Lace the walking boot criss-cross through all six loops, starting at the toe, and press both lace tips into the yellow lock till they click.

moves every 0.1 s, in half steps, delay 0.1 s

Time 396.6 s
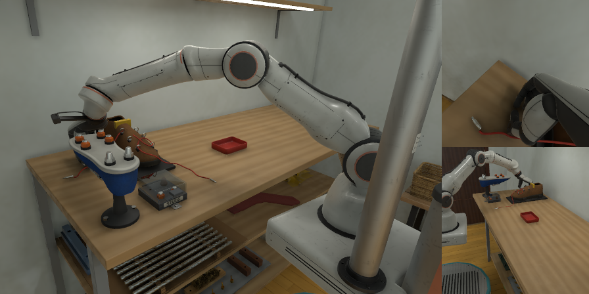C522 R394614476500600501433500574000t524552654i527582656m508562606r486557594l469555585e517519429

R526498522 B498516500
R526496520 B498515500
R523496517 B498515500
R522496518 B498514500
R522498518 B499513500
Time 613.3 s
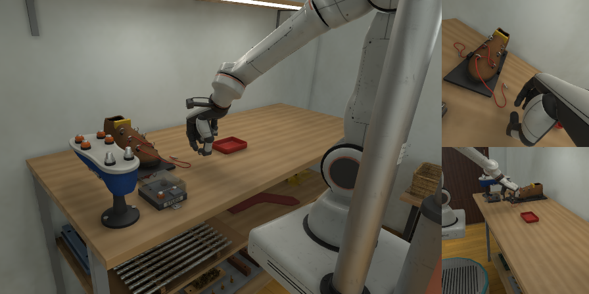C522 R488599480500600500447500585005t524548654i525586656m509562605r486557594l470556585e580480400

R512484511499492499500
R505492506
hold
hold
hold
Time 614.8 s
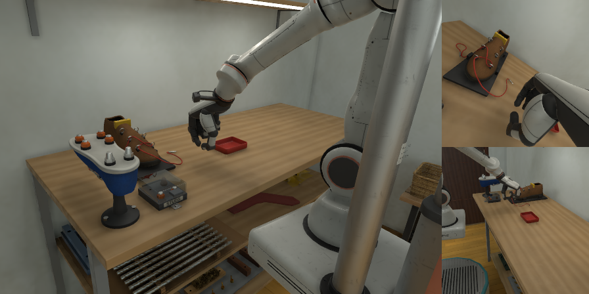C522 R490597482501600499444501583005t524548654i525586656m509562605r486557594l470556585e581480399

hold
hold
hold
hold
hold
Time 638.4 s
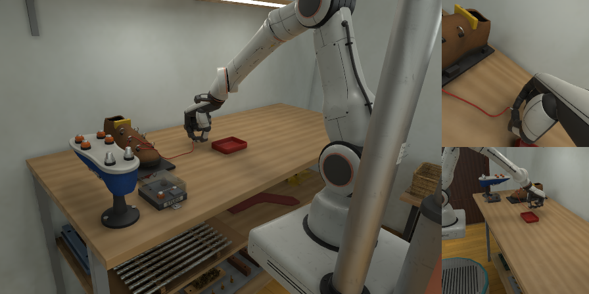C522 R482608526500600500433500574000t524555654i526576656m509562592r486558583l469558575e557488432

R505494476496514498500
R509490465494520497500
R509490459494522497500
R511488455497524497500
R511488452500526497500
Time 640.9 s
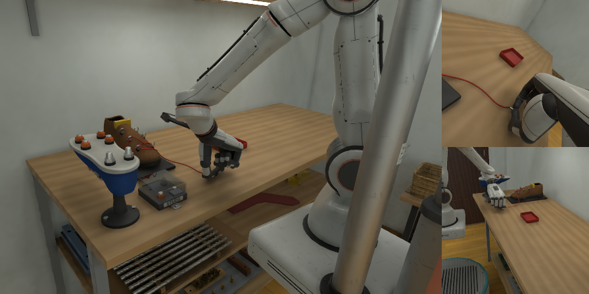C522 R502614463500600501559499581000t524555654i526576656m509563592r486560582l469558574e561482407

hold
hold
hold
Rt501503499
R503502497500502500500t500501500i500499500
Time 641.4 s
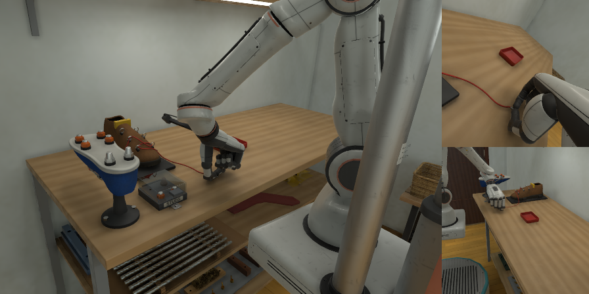C522 R502614463500600501559500581000t524555654i526576656m509563592r486560582l469558574e561482407

R503500497t500499500i500501500
R503494500
R503486500t500498500i500502500
R501474501497498500500t500496500i499505500m500500503r500499502l500499502
R501468501494496503500t500494500i499508500m500497505r500497504l501498505
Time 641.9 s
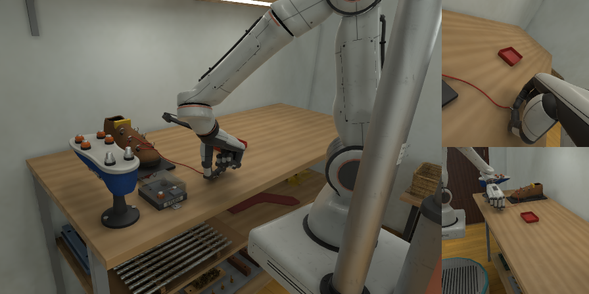C522 R503612463500600500559500581000t524553654i526578656m509563592r486560582l469558574e563481407

R503470506487490509500i499506501m500497506r500496505l500499505
R502476511477480513500m500498506r500497505l500500505
R502484514468468515500m500499505r500500503l500501504
R499490514465458515500m500500503r500500503l501500502
R498492515472450517500m499501503r500500503l501500502
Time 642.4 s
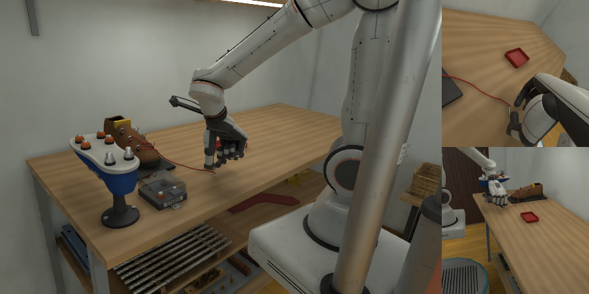C522 R502606464492597479542522588003t524548654i525585657m509560601r486556589l469557582e575480403

R496490514478448517500r500500503
R499492511488446516500m500501503r500501502l500499502
R498492510496446520500r500501502
R498492507505444520500m500501502r500501502l501499501
R497490506512444519500
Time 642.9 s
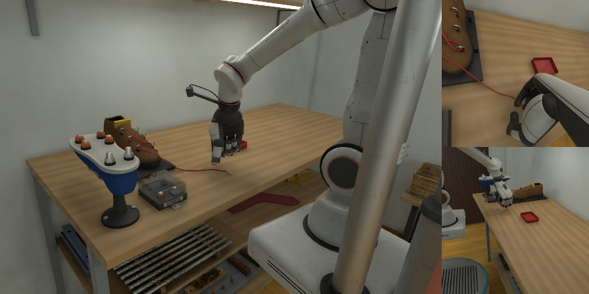C522 R501604466494592461490538592004t524548654i525585657m509561604r486556593l469556584e579480400

R497490503518444516500
R497492503523444514500m500501501
R497492500529444511500
R499492499532448509500
R497494497534448507500
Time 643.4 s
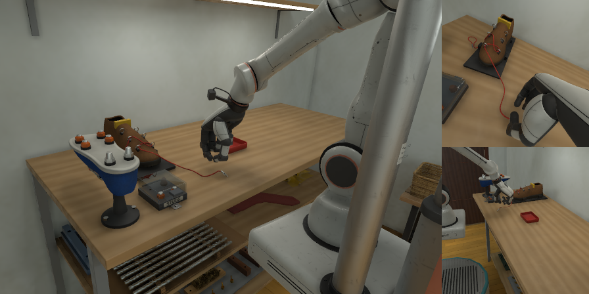C522 R500602468501598479439517577004t524548654i525585657m509562605r486557594l470556585e586481393

R497498497525448501500
R497500497520448495500
R494500497510448491500
R494502497502448487500
R496504498498446486500
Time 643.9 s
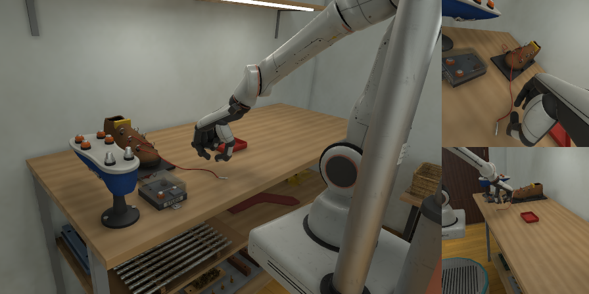C522 R499602469509600501409508540004t524548654i525585657m509562606r486557594l470556585e584480395

R499504499495442488500
R499504499493436493500
R500506497492434497500
R501506499490434501500
R503506500488436508500
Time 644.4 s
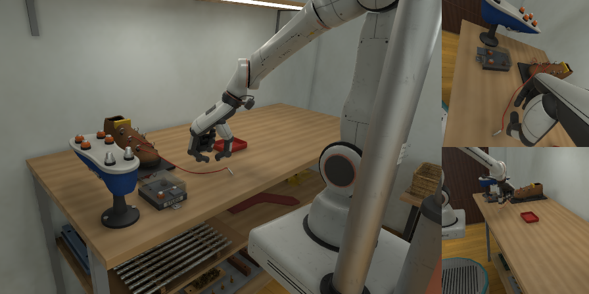C522 R499603469515599506403516483004t524548654i525585657m509562606r486557594l470556585e574480407

R504506499488434514500
R506510500488436514500
R506512500488442511500
R503512500490452507500
R501510499494466503500
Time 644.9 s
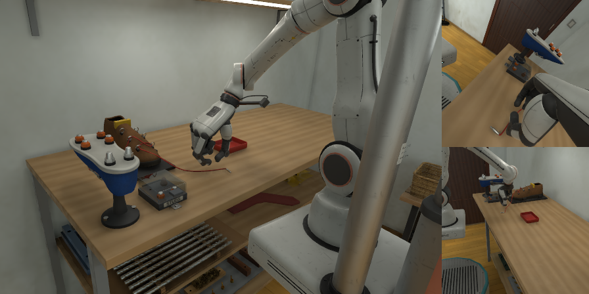C522 R499605469500600502428502430004t524548654i525585657m509562606r486557594l470556585e565483422

R503506497496482498500
hold
R501500499
hold
R501500499
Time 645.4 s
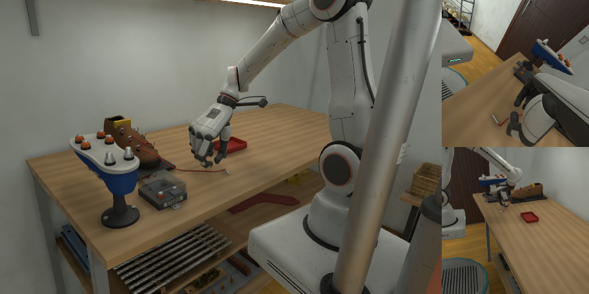C522 R499606469500600500437500422004t524548654i525585657m509562606r486557594l470556585e563484425

hold
hold
R503500500
hold
hold
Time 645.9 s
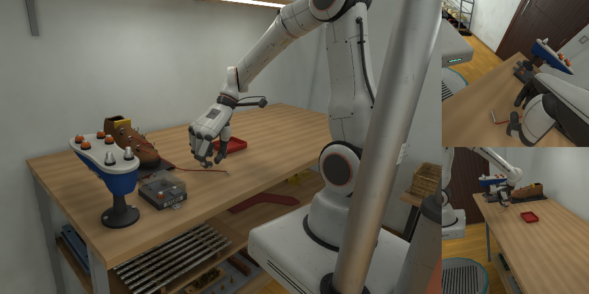C522 R500607469500600500437500423004t524548654i525585657m509562606r486557594l470556585e563485425

hold
hold
hold
hold
hold
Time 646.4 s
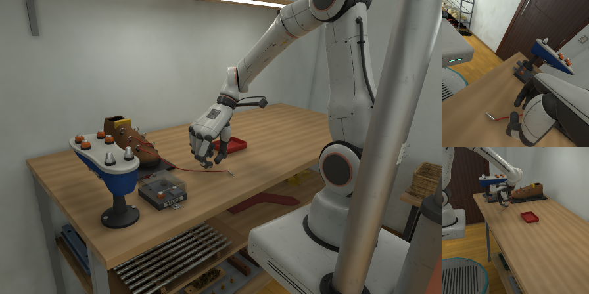C522 R500607469500600500437500423004t524548654i525585657m509562606r486557594l470556585e563485425

hold
hold
hold
hold
hold
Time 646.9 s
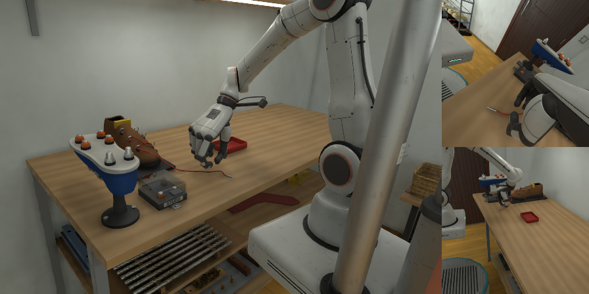C522 R500607469500600500437500423004t524548654i525585657m509562606r486557594l470556585e563485425

hold
hold
hold
hold
hold
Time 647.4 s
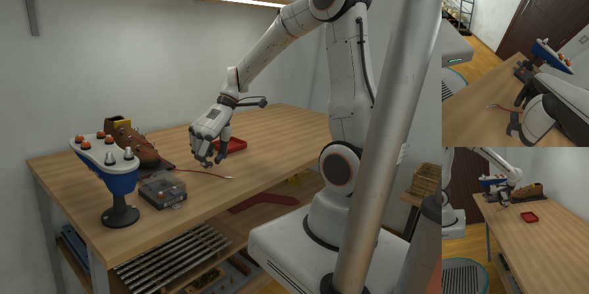C522 R500607469500600500437500423004t524548654i525585657m509562606r486557594l470556585e563485425

hold
hold
hold
Ri500501500
R504500496503496500500t500499500
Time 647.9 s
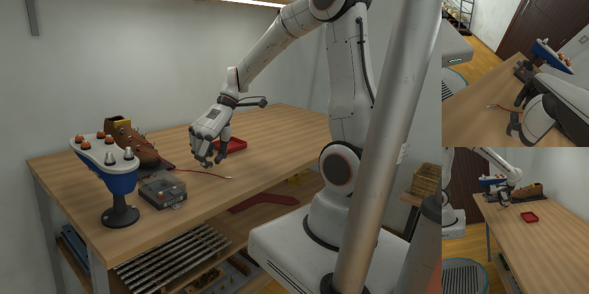C522 R500607469500600500437500423004t524548654i525585657m509562606r486557594l470556585e563485425

R509500492503490500500
R515502487504482499500
R521504484504476496500
R522504480504470496500
R524504478506468497500
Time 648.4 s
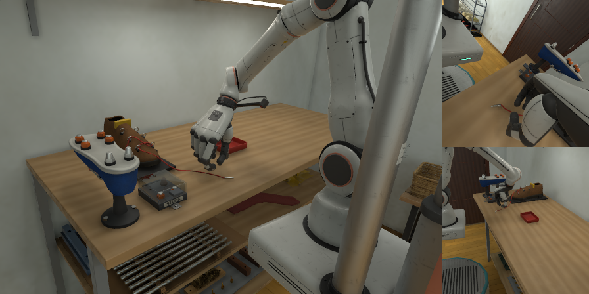C522 R503607466501600504449504414006t524547654i525586657m509562606r486557594l470556585e563484424

R524506478506472497500
R521510481504476496500
R516516485503480494500
R509518489502488496500
R505518493
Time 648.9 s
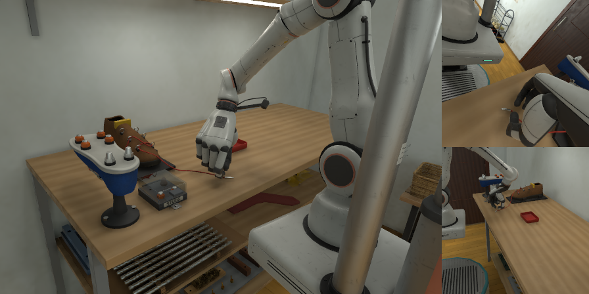C522 R508611462502600509471509405006t524547654i525586657m509562606r486557594l470556585e562484422

R503516497500498500500
R501512499
R500506500
hold
hold
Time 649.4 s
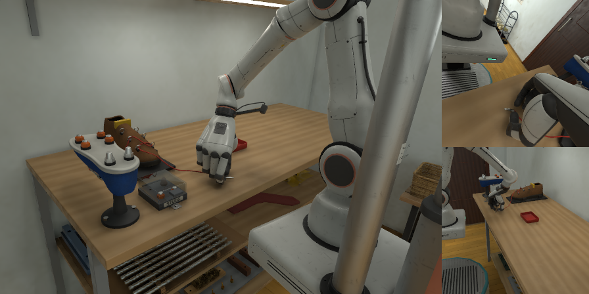C522 R508614461503600509473509404005t524547654i525586656m509562606r486557594l470556585e561484423

R503500500
R501498501t500503500i500498500
R501496501t500505500i500496500
Ri500495500
Rt500503500i500495500
Rt500503500i501495500
Ri501495500
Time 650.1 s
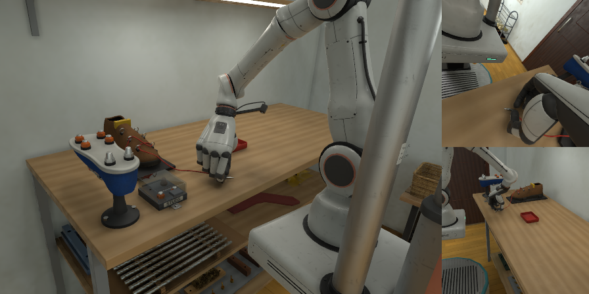C522 R508613462503600509473510404000t524553654i526580657m509562606r486557594l470556585e561484423

Rt500503500i501495500
Rt500503500i500495500
Rt500504500i500497500
Rt500504500
R500498500500502500500t500500499i500498499
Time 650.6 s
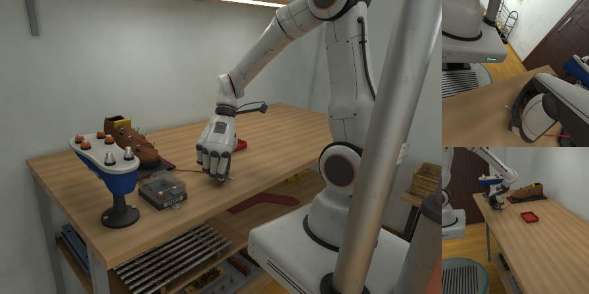C522 R508613462503600509473510404000t524556655i526575658m509562606r486557594l470556585e561484423

R494486503499508501500t501502498i501496497m500500496r500501497l500500497
R488470505496516501500i501495497m500499495r500500496
R484464506494518503500m500500495r500500496l501500496
R484466506494518503500t500504498m500500495r500500496l501501496
R490480504m500500496r500500496
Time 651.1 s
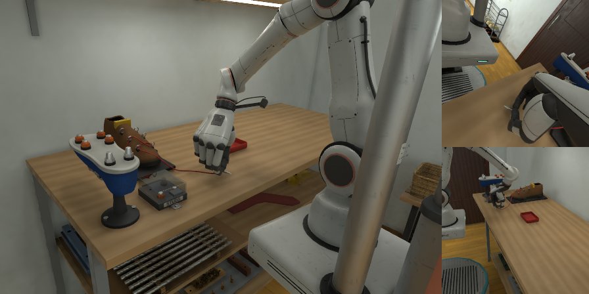C522 R505607463502600505460506408000t524555654i527574657m509562599r486557589l470556580e563484422

Rm500500496r500500496l500501497
Rm500500496r499501496l500501497
hold
R500498500500502500500m500501497r499501497l500501498
R494494500499506501500
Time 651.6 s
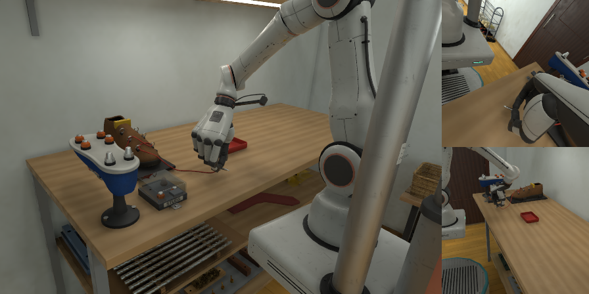C522 R504606463502600505459505409000t524555654i527575657m509562593r486558583l469558575e563484422

R483492499499512501500m500501498r500502498l500501499
R466486498497522503500
R453482496497528503500
R448478496497532506500
R443474497497532506500
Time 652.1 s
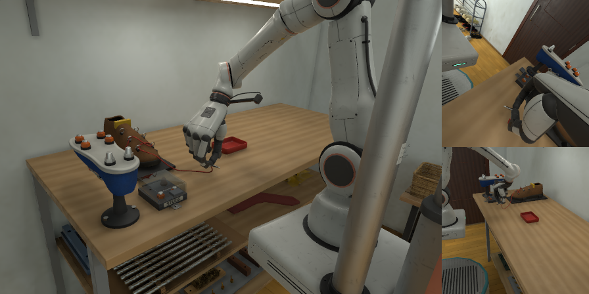C522 R494602462502600502440502420000t524556654i527575657m509563591r486559582l469559574e563483421

R442470501495528507500
R438464503495524507500
R438460503495518507500
R436458504495512510500
R436460507495510510500
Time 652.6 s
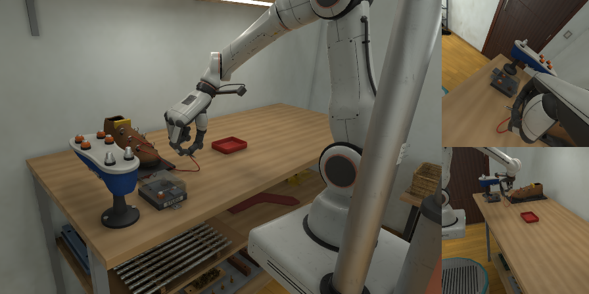C522 R476593463497600497425496434000t524556654i527575657m509563591r486559582l469559574e561484421

R436464510497508508500
R439468513498506510500
R437472514498504510500
R438474515500502508500
R438474515500502508500
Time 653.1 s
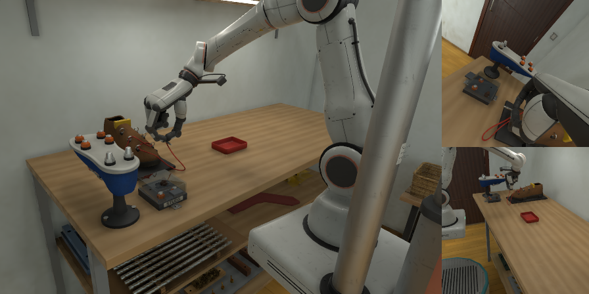C522 R458585467491599495422490438000t524556654i527575657m509563591r486559582l469559574e554487426

R441476518500504508500
R445480523501502510500
R450484529499500511500
R453486535499500511500
R457490539502500511500
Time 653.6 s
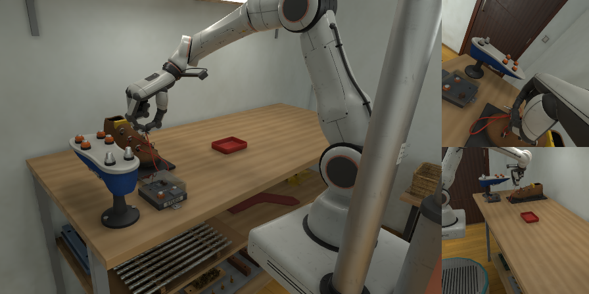C522 R442580474484599494423484439000t524556654i527575657m509563591r486559582l469559574e546492432

R460492539502500511500
R461494541501500513500
R464496541499500511500
R468500540501498513500
R468502540501498513500
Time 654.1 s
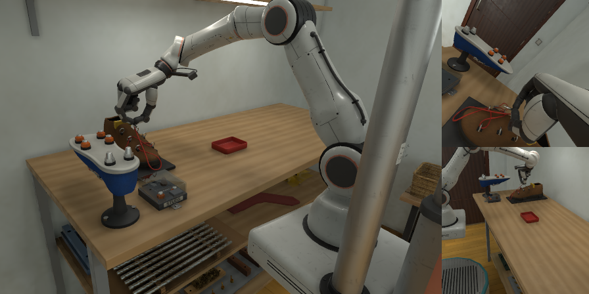C522 R431580485475597494425476438000t524556654i527575657m509563591r486559582l469559574e539499441

R473502535501498510500
R476502536501498510500
R482502530500500508500
R486502526500500508500
R491502519
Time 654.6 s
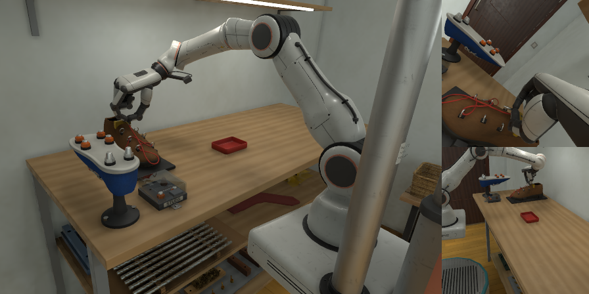C522 R424581494468594492428471437000t524556654i527575657m509563591r486559582l469559574e534507449

R495502513
hold
hold
R503496500
hold
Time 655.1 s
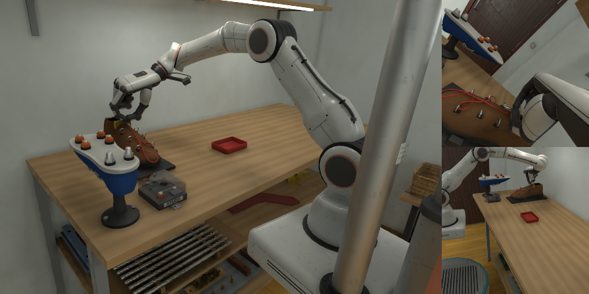C522 R423581496467594493429470437000t524556654i527575657m509563591r486559582l469559574e533509450

hold
R504500502497498500500
R507502507494498497500
R510508517489496494500
R513510520482492492500
R517514525479492495500
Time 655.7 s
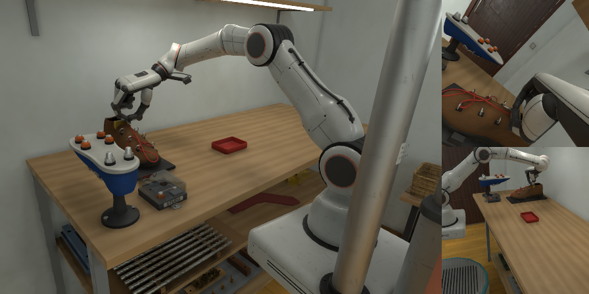C522 R424582498470594486429468437000t524556654i527575657m509563591r486559582l469559574e530517456

R519514526477492502500
R521514527478494509500
R524518529481498512500
R523518525487504512500
R523518525492508512500
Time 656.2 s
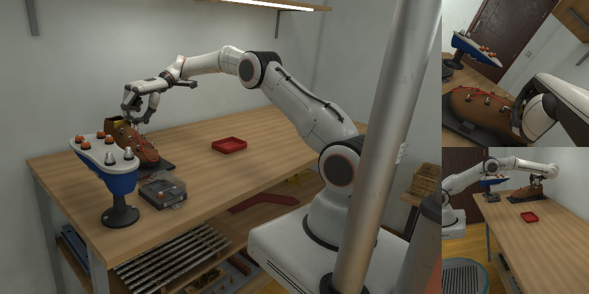C522 R429587504467589468434454441000t524556654i527575657m509563591r486559582l469559574e530530466

R522518524498508507500
R521520527504508502500
R520522525509508495500i500497499
R523520525515508489500m500500501l501499500
R526518522518506487500t501504498i501496498
